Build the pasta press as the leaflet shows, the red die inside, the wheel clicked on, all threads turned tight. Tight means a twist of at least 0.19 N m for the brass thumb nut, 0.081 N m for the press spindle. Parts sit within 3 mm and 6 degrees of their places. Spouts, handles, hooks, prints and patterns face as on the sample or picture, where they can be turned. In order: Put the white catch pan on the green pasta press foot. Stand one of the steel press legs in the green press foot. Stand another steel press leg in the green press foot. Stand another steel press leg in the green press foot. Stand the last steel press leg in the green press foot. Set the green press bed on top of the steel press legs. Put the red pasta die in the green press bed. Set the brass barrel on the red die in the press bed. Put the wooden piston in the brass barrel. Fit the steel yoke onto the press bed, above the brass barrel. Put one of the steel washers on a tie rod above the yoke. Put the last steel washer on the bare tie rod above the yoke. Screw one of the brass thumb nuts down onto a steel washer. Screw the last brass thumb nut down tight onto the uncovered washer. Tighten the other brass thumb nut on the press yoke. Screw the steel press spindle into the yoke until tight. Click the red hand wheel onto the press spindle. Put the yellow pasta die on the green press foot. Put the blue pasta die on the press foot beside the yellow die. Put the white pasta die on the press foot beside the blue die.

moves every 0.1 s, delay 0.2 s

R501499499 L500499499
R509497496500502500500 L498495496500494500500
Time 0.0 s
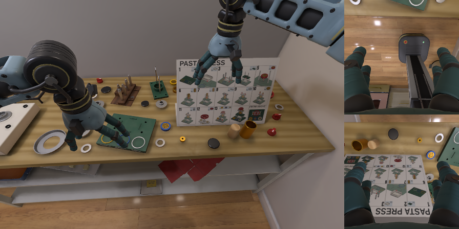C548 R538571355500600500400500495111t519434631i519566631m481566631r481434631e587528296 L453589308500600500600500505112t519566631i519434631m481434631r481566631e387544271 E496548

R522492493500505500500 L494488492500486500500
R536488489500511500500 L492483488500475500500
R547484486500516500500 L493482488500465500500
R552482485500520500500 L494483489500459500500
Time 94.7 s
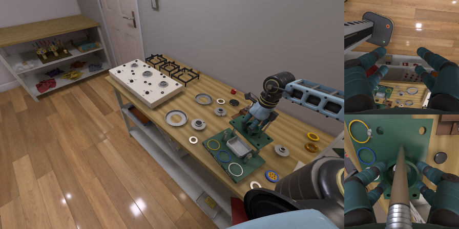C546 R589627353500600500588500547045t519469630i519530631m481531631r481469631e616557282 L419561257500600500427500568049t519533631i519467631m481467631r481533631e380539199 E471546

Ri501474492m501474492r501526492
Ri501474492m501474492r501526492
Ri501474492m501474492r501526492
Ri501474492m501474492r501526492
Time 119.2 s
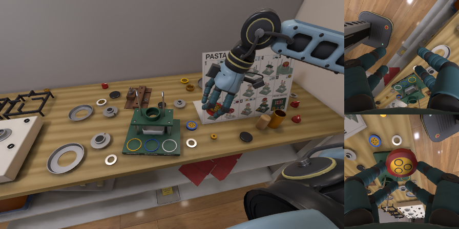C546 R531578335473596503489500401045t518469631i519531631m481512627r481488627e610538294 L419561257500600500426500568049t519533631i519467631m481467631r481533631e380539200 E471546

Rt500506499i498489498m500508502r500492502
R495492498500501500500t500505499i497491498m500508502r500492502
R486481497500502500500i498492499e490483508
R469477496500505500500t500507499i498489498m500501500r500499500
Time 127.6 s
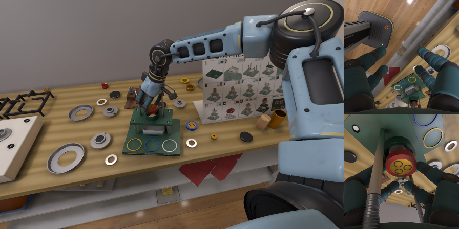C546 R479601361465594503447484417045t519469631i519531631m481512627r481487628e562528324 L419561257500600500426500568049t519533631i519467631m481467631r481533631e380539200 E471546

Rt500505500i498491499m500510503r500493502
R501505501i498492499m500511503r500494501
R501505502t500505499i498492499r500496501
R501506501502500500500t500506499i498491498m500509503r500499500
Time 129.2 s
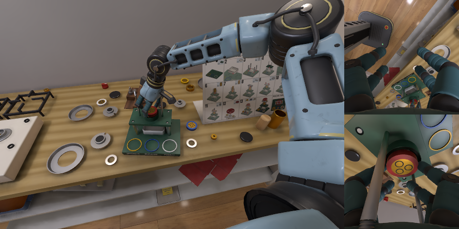C546 R478604361470595514447496416046t518470631i519533632m481517629r481478630e560525323 L419561257500600500426500568049t519533631i519467631m481467631r481533631e380539200 E471546

Rt500497500i500502500m500502500r500500499
Rt500495500i500504500m500505501r500497500
Rt500490500i500509500m500520502r500485501
Rt500494500i500506499m500525502r500485501
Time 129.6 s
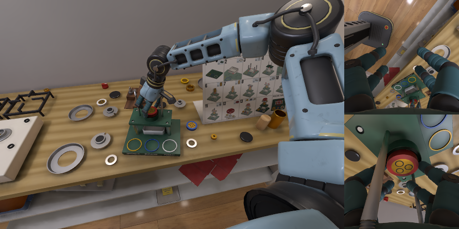C546 R478604361471595514447496416052t519467631i519535632m481517629r481478630e560524323 L419561257500600500426500568049t519533631i519467631m481467631r481533631e380539200 E471546

Ri500501499m500527501
Rm500526500r500494500
Rm500528500
R499500498m500529499r500498500
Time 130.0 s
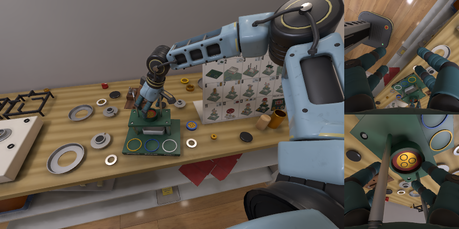C546 R479604361472595515446497416062t518461631i519539631m481527629r481464631e559524323 L419561257500600500426500568049t519533631i519467631m481467631r481533631e380539200 E471546

Rm500531499
Rm500533499
Rm500535498
Rm500536498
Ri500499500m500538497
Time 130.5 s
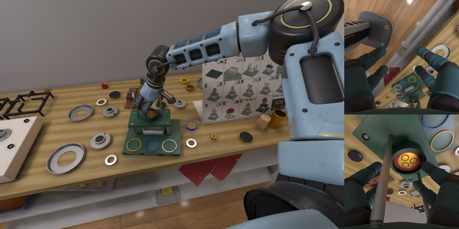C546 R479604361472595516445498416062t518461631i519539631m481529629r481462631e559524323 L419561257500600500427500568049t519533631i519467631m481467631r481533631e380539200 E471546

Rm500540496
Rm500542496
Rm500544495
Ri500498500m500545494
hold
Ri500497500m500546493
Rm500547492
hold
Ri500496500m500548491
Rm500549491
hold
Ri500495500m500550490
hold
Ri500494500m500551489
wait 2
Ri500493500
hold
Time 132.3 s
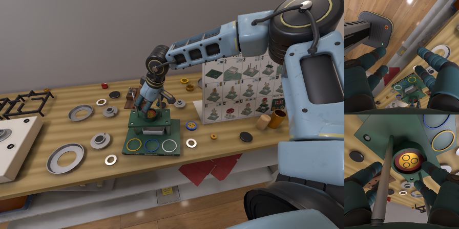C546 R479604361473595516445498417063t518461631i519540631m481531630r481462631e559523323 L419561257500600500426500568049t519533631i519467631m481467631r481533631e380539200 E471546

Ri500492500
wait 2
R498497498t500503500i500494500m500509502r500505500
R500494499t500512499i500481498m500487499r500519498
R500492499t500522495i500466492m500471491r500533491
R501492499t500526492i500461486m500464485r500537486
R502494499t500499501i500504501m500510502r500493502
R502496499m500526508
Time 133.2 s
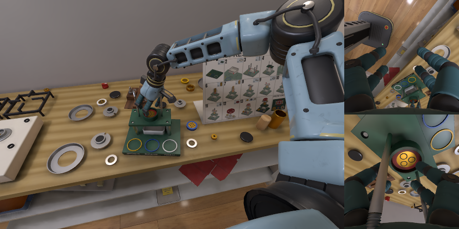C546 R479602361471595515446497416023t519478628i519517628m481512626r481485627e561523323 L419561257500600500426500568049t519533631i519467631m481467631r481533631e381539200 E471546

Rm500531508r500481506
R500499499m500523503
Rm500517502
hold
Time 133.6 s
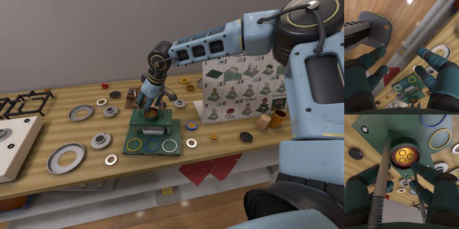C546 R479601361471594514446496416036t519473631i519526630m481527631r481474630e561523323 L419561257500600500426500568049t519533631i519467631m481467631r481533631e380539200 E471546

hold
Rm500513501
R499499499t500502500i500496500m500499500r500504500
R499498499t500510498i500484496m500484496r500516496
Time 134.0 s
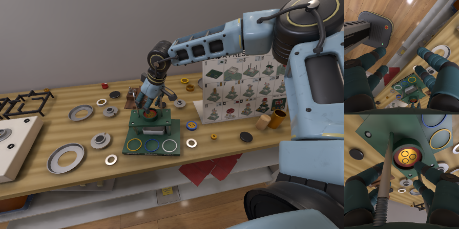C546 R479601361471595515446497416039t519472631i519528631m481529631r481472631e561523323 L419561257500600500427500568049t519533631i519467631m481467631r481533631e380539200 E471546

R500496499t500518494i500473490m500471489r500527490
R501493500t500527488i500462480m500460479r500538480
R502491500t500519493i500475488m500474487r500525488
R502489501t500488506i500518508m500517507r500484507
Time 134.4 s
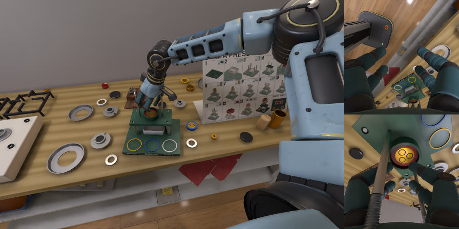C546 R479600361471595515446496416006t519486627i519509625m481509626r481491625e562523322 L419561257500600500426500568049t519533631i519467631m481467631r481533631e380539200 E471546

R502489502t500489506i500518509m500516508r500485507
R502488502m500514506
R502489501m500509503
hold
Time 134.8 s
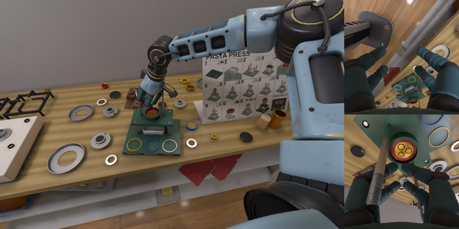C546 R480596362471594514446496416016t519482630i519515629m481516630r481484629e562522322 L419561257500600500426500568049t519533631i519467631m481467631r481533631e380539200 E471546

hold
Rm500502501r500500501
Rm500501500
Rr500501500
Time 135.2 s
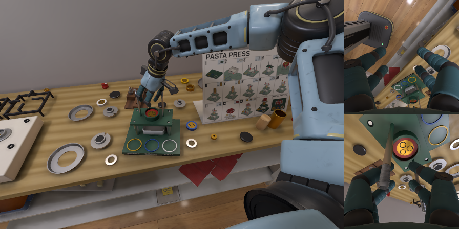C546 R480594362471594514446496416022t519481631i519519631m481521632r481480631e563522321 L419561257500600500426500568049t519533631i519467631m481467631r481533631e380539200 E471546

R501499499m500499500
R504497499
R506493499
R507488499
R506481499m500499500
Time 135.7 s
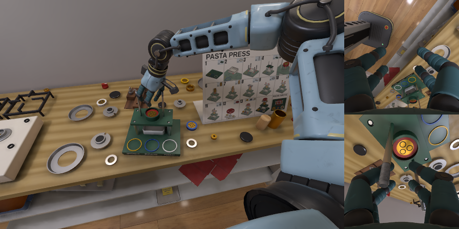C546 R481593362470594515446496416022t519481631i519519631m481520631r481481631e564521321 L419561257500600500427500568049t519533631i519467631m481467631r481533631e380539200 E471546

R505472499e506496496
R505464499t500498500i500502500m500501499r500498500
R505460499
R504465499t500499500m500501500
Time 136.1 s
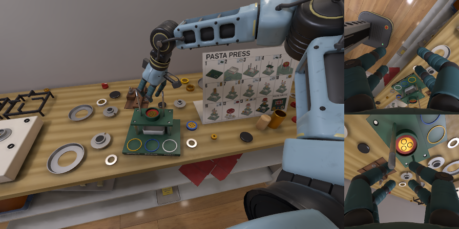C546 R483585362470594515446496416023t519480631i519520631m481520631r481481631e566520319 L419561257500600500426500568049t519533631i519467631m481467631r481533631e380539200 E471546

R502478499
hold
R501498499
hold
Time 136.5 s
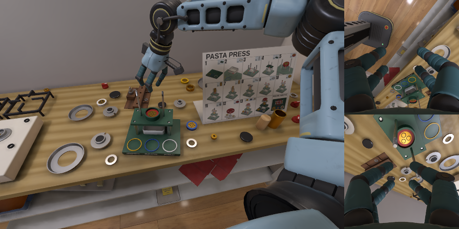C546 R483576362471594515446496416026t519479631i519521631m481521631r481479631e567517318 L419561257500600500426500568049t519533631i519467631m481467631r481533631e380539200 E471546

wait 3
R501500499
hold
hold
R515503492500499500500t500488500i500512500m500512500r500488500
R531506485499499499500t500486500i500514500m500514500r500486500
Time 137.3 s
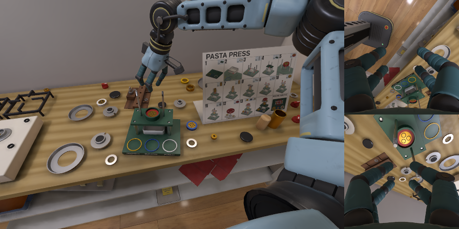C546 R484576362471594514446496416026t519479631i519521631m481521631r481479631e567517318 L419561257500600500426500568049t519533631i519467631m481467631r481533631e380539200 E471546

R547509478499498498500e544510489
R556510475498497497500e550516486
R561512473498497496500e553523483
R562512473498497495500e553530481
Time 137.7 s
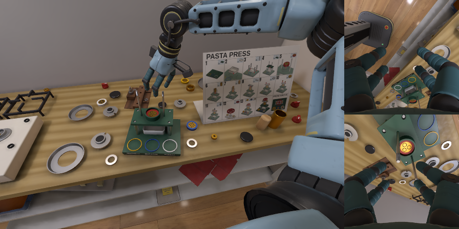C546 R494578357472595514448496415051t519466631i519533631m481533631r481467631e580520314 L419561257500600500426500568049t519533631i519467631m481467631r481533631e381539200 E471546

R562513474498497495500
R562513476498496495500
R563513478497496495500
R563514480497496495500
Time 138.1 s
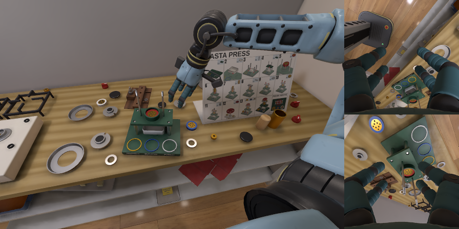C546 R515583348475596511451497413053t519465631i519535631m481534631r481466631e599533306 L419561257500600500427500568049t519533631i519467631m481467631r481533631e380539200 E471546

R564514483498497495500
R565514487498497494500e514585473
R565514491498497494500e507569470
R566515494498497494500e507545466
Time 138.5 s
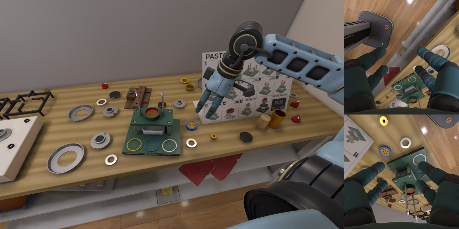C546 R537587342478597508454497411053t519465631i519535631m481534631r481466631e609563297 L419561257500600500427500568049t519533631i519467631m481467631r481533631e380539200 E471546

R567515499498497494500e509524466
R568515503498497493500e512508467
R568514509498498493500e512495472
R566514514498498494500e510491479
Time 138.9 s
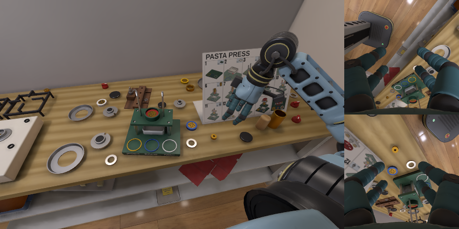C546 R559592341483598505458498409053t519465631i519535631m481534631r481466631e612575285 L419561257500600500426500568049t519533631i519467631m481467631r481533631e380539200 E471546

R564513520499497494500e507490488
R563513524499497494500
R561512528500497494500
R560513530500497494500
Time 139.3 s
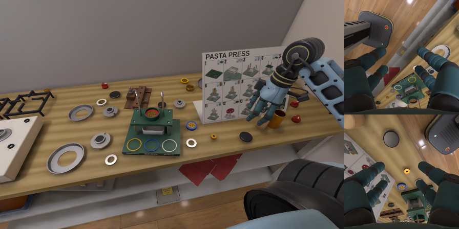C546 R581597346488599503461498408053t519465631i519535631m481534631r481466631e615573280 L419561258500600500427500568049t519533631i519467631m481467631r481533631e380539200 E471546

R559514531500497494500
R558516531500497494500
R556519530500497494500
R553521528500497495500
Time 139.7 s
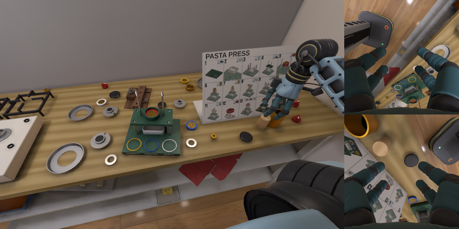C546 R602602356493600501465498406053t519465631i519535631m481534631r481466631e614569284 L419561258500600500426500568049t519533631i519467631m481467631r481533631e380539200 E471546

R543524523500498495500
R532523516
R519517509501499497500
hold
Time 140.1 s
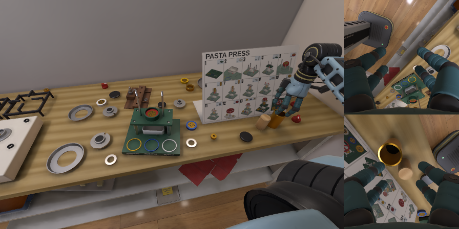C546 R618610365498600499468498405053t519465631i519535631m481534631r481466631e613563290 L419561257500600500426500568049t519533631i519467631m481467631r481533631e380539200 E471546

hold
hold
hold
hold
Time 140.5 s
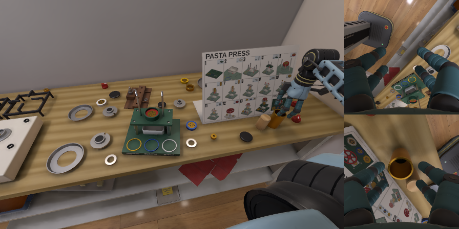C546 R622613367499600500468499405053t519465631i519535631m481534631r481466631e612563291 L419561257500600500426500568049t519533631i519467631m481467631r481533631e380539200 E471546

hold
R499499499
R498498499
hold
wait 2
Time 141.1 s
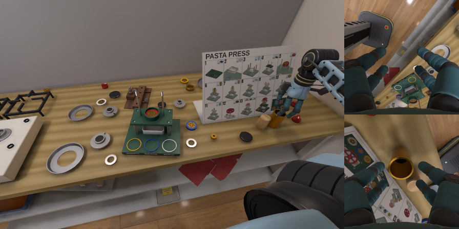C546 R622613367500600500468500405053t519465631i519535631m481534631r481466631e612563291 L419561257500600500427500568049t519533631i519467631m481467631r481533631e380539200 E471546

R501502499
R502506499
R502515499
R501522499501500499500
R500521498
